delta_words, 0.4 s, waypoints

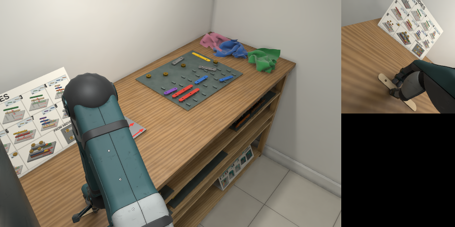R -233 908 591, 0 100 3, -51 -3 86, 12, tips 15 33 125, 24 60 126, 7 60 126. Base. Camera 924, 2 64 77, 100 -3 0

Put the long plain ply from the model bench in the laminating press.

R right 1 down 2 near 1 tipaway 0 close 12t501510497i499494498m500494498 B500500500
